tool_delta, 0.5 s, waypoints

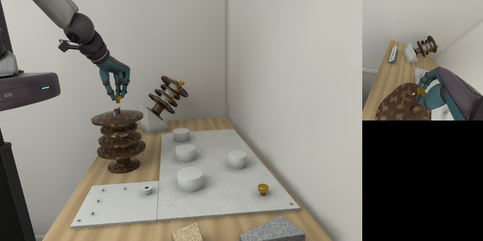R -221 136 797, 5 100 4, 40 -6 91, 18, tips 15 30 124, 24 63 125, 6 64 125, -10 42 56, -22 42 51. Base. Camera 1197, -1 28 96, 100 5 0

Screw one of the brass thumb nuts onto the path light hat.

R500502510499501499485t501510497i499495499m500495498r500500500l501499501 B500500500
